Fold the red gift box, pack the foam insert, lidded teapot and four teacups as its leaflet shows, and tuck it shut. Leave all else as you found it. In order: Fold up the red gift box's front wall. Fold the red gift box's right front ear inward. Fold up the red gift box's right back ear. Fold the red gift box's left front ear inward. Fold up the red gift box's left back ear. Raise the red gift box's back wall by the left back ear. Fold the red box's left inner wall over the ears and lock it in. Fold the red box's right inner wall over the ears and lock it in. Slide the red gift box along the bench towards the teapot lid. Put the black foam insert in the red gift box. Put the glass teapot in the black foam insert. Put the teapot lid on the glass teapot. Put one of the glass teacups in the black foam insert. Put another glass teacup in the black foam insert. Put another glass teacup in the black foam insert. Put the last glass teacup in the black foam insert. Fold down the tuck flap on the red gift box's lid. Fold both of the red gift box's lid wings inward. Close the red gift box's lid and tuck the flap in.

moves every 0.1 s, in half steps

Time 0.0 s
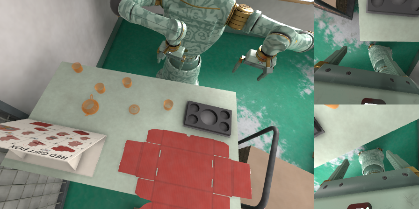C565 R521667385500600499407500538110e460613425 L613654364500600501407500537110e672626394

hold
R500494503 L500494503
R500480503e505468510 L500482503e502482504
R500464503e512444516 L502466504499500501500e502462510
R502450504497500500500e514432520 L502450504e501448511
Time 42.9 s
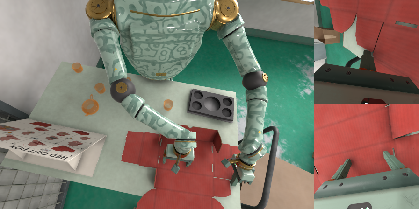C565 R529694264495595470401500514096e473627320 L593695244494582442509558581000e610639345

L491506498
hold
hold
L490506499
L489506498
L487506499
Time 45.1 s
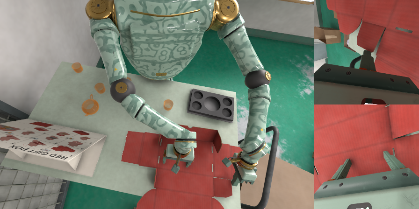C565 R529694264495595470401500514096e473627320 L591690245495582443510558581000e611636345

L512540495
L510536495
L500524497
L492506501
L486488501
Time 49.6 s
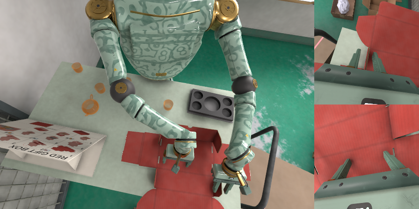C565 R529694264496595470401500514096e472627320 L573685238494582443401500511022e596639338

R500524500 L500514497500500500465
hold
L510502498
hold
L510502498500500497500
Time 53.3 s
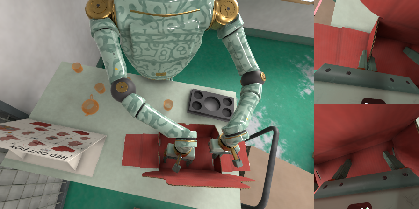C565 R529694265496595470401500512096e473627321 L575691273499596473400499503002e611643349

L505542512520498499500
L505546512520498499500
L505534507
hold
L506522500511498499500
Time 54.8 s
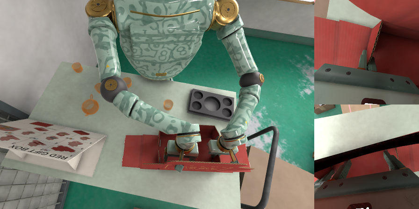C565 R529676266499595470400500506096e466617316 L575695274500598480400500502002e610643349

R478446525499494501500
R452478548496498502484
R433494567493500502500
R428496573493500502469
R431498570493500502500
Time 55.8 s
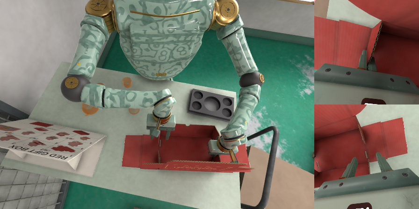C565 R509675289499593462400500503056e437615315 L575695274500598480400500502002e610643349

R501560508
R500558503
R501546490
R500530476
R501518469
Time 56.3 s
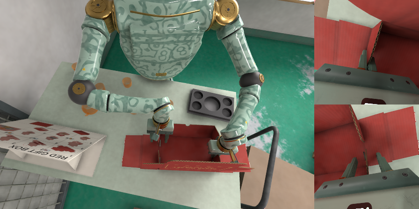C565 R509687288499593462400500503056e438624316 L575695274500598480400500502002e610643349

R499516467
R501514469
R500514470
R500512470
R498514472
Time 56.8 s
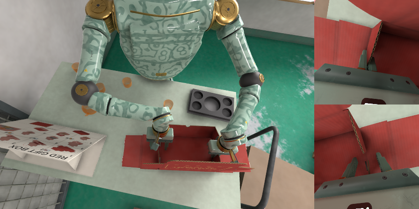C565 R509691279499593463400500503056e440626317 L575695274500598480400500502002e609643349

R500516470
R500516473
R497516479
hold
hold
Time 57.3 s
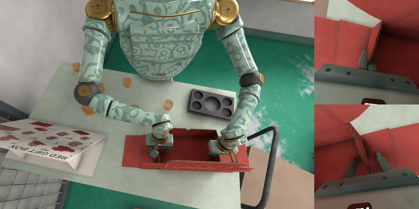C565 R508692274499593463400500503056e442626317 L575695274500598480400500502002e609643348

hold
R500506494
R501508490497500500474
R504508490
R507506495497500500471
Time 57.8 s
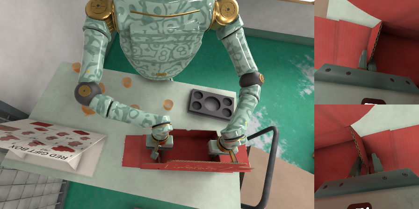C565 R509693273499593463400500503030e442627317 L575695274500598481400500502002e609643348

R508508499
R507510501500500500485
R504516501500500500500
R501522501
R500524503
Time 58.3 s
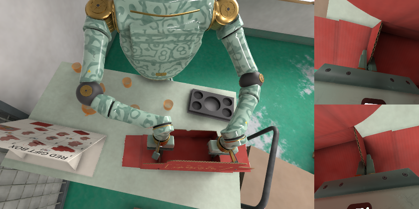C565 R510693272499593463400500503003e443627317 L575695274500598481400500502002e609643348

hold
hold
L503508503
L503500503504500498513
L503498503
L501490499503500500500
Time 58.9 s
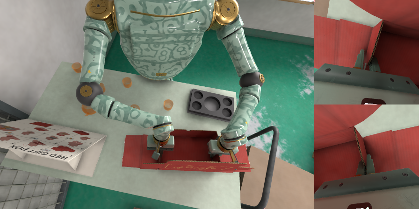C565 R510693272499593463400500503003e443627317 L576695275500598482400501502015e609643348

L500474497
L500452500
L501424499
L501404499
L499394499
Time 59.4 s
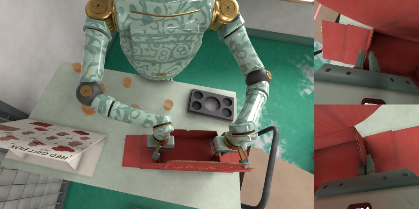C565 R510693272499593463400500503003e443627317 L576677275500598482400500502015e612636346

L506400500501500501496
L534444498500500500500
L565494496497500500497
L588524495
L597530495497500500500
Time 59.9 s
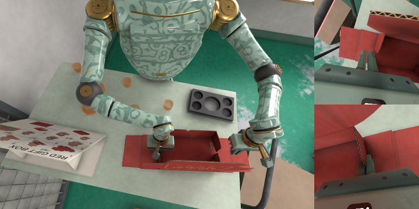C565 R510693272499593463400500503003e443627317 L590669274500598480400500502007e618630348

L603532495497500500500
L605530496496500499493
L603530495496500499500
L600532495494500500500
L586540496
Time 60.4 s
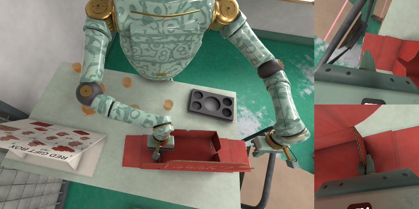C565 R510693272499593463400500503003e443627317 L617677274499597477400500502000e625632357

L566544497496498499500
L535530496
L510512498
hold
hold
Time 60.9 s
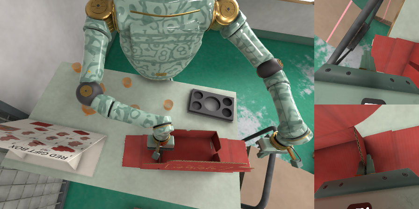C565 R510693272499593463400500503003e443627317 L623682274500597475400500501000e626634359

hold
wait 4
L497528497
L497554497500502500500
L497564497
L497554497
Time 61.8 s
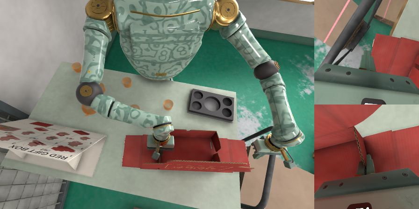C565 R510693272499593463400500503003e443627317 L622689274500597475400500502000e624637359

L494542498
L496530499
L490518499
L486506498
L486502498
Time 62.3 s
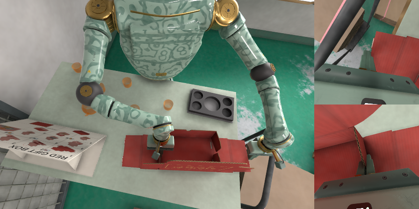C565 R510693272499593463400500503003e443627317 L620698274500597475400500502000e623640359

L486500498
L486490498
L486476498
L486466498500502506500
L483464498501502508500
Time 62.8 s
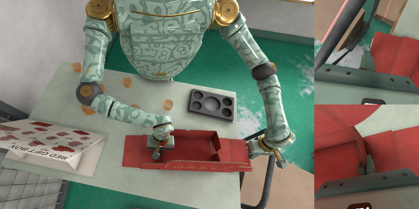C565 R510693272499593463400500503003e443627317 L619693274500597475400501502000e624639359

L483458498501504511500
L480454498501506517500
L476450497501506523500
L473448497500508524500
L467446498500508524500
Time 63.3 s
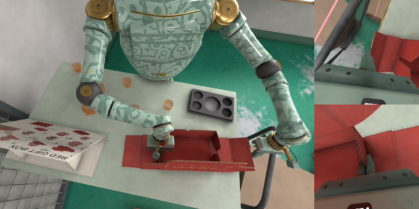C565 R510693272499593463400500503003e443627317 L615681274486596476401486505000e626634358

L462446498500506524500
L457448497500504521500
L456448498501504517500
L453452499499504513500
L462462498
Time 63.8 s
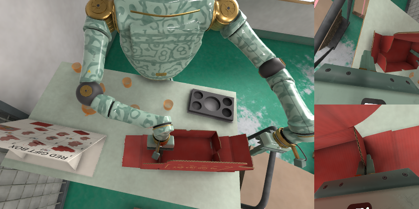C565 R510693272499593463400500503003e443627317 L604667274469592477405471509000e626631357

L500490497501498490500
L544518496501494474500
L571546496500494473500
L575568497500494479500
L565586496500494482500
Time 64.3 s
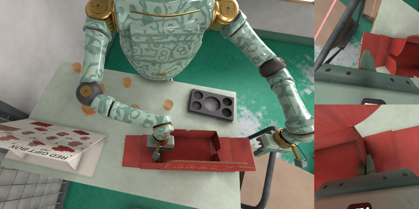C565 R510693272499593463400500502003e443627317 L614673274486596476401486505000e627631357

L548594497499496483500
L527592497499498492500
L511582499499500501500
L503550500
L501520499
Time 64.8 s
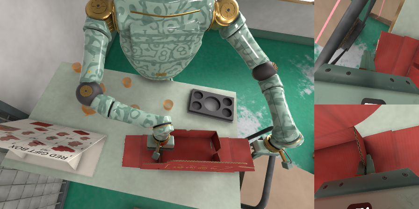C565 R510693272499593463400500502003e443627317 L621693274491597476400492504000e624638359

hold
hold
L490500499500500503500
L480494501500500506500
L475480502501502508500
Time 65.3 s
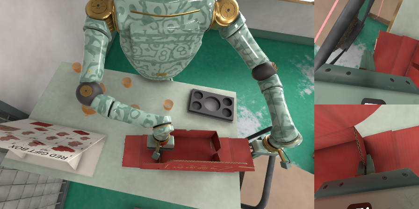C565 R510693272499593463400500502003e443627317 L619693274489596475401490504000e624638359

L470468500502504513500
L462460501501506517500
L457454500500506521500
L450452499502508525500
L443450498502508528500
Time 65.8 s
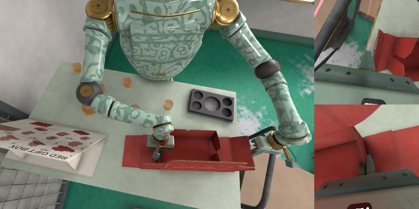C565 R510693272499593463400500502003e443627317 L610681274473593477404474508000e625636359

L439452497500508530500
L440450498499508528510
L439456500500506524506
L436464503500506518507
L434476506499504513500
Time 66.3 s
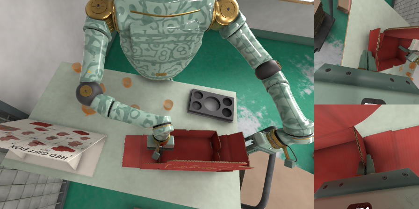C565 R510693272499593463400500502003e443627317 L594669275452585479412454514007e625635357

L432488507500502506536
L434504508
L437514505500500500515
L442526505
L446530503
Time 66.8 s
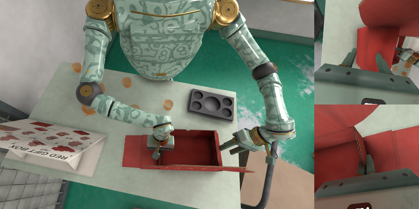C565 R510693272499593462400500503003e443627317 L578670277450584478413452514057e622638357

R500524503 L458536503
L469536502
L479526500
hold
L497508497
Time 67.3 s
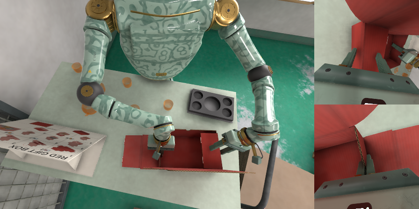C565 R510693272499593462400500503003e444627317 L571676277450584478414452514057e620641357

hold
hold
L497510497499496486500
L496516499498492472500
L497520497499492465500
